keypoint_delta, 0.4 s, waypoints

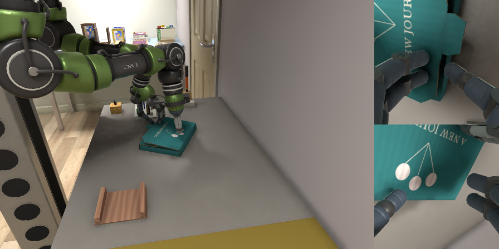R -39 369 729, 3 85 53, -16 -52 84, 63, tips 0 -41 145, 12 39 146, -12 40 146. L -126 406 799, 34 93 -11, -89 36 28, 16, tips 0 17 146, 12 -17 147, -12 -16 147. Base. Camera 453, -1 47 88, 100 1 0

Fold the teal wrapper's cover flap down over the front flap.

R561519541482509452445530462t500500499i500500500m500500500 L500501500504499499496502502t500500500i500501499m500500500 B500500500
